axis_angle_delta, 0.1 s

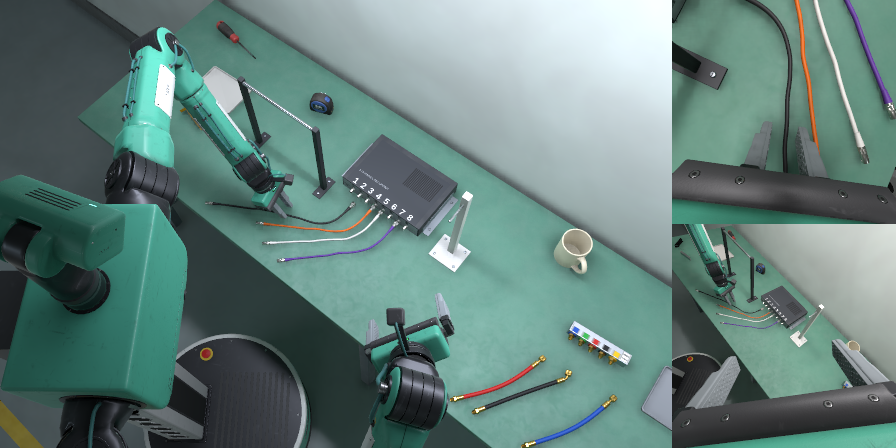R 574 -16 1482, 1 76 -65, 90 28 33, 110. L 266 490 881, 35 -16 -92, -40 -92 1, 29. Camera 516 -323 2478, -6 43 -90, 100 2 -5

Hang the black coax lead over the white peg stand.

right position: 0.0 0.0 0.0; rotation: 0.66 -0.66 -0.37 0.1
left position: -0.3 0.1 -0.3; rotation: -0.04 0.06 1.00 1.6
